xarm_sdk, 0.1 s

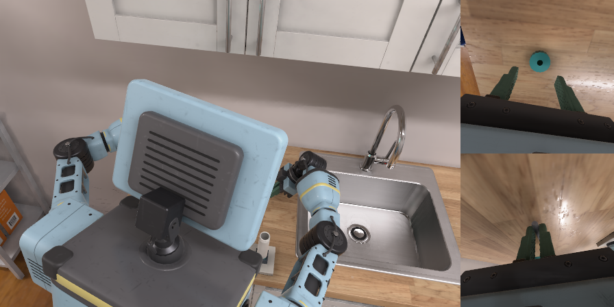R 614 -44 31, -18 54 -82, -94 -33 -1, 9. L 539 330 63, 1 0 -100, 16 -99 0, 64. Base. Camera -195 -261 1040, 64 31 -70, 45 -89 2
right.set_servo_cartesian([614.4, -44.4, 30.6, -179.3, 34.5, -70.2])
right.set_gripper_position(69)
left.set_servo_cartesian([539.1, 330.3, 62.9, -179.9, -0.4, 9.1])
left.set_gripper_position(493)
base.move(0.0, 0.0, 0.0)

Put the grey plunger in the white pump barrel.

right.set_servo_cartesian([605.7, -50.1, 62.1, -179.5, 30.5, -63.3])
right.set_gripper_position(0)
left.set_servo_cartesian([538.5, 330.2, 62.6, -180.0, -0.4, 9.1])
